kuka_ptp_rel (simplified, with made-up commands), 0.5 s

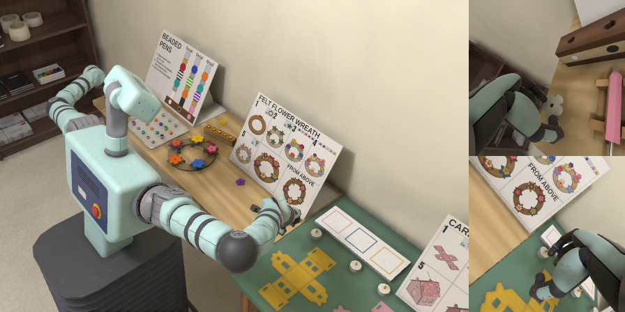R joints 76 118 -83 133 75 -38 57, 423 -385 112, 1 0 -100, 99 10 1, 21, tips 13 16 91, 14 63 91, 5 37 62. L joints 1 75 16 62 74 -59 43, 398 777 29, 3 3 -100, -63 -78 -4, 16, tips 14 -18 90, 14 -57 92, 5 -37 59. Torso joints 174. Base. Camera -312 -992 1253, 48 57 -66, 77 -64 0

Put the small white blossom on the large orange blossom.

R: PTP_REL {A1 0.01, A2 -0.08, A3 0.02, A4 -0.05, A5 0.03, A6 -0.07, A7 0.03}
R: GRIP(20.8)
L: PTP_REL {A1 -14.21, A2 -0.17, A3 9.50, A4 17.78, A5 5.68, A6 -0.48, A7 -4.14}
L: GRIP(14.3)
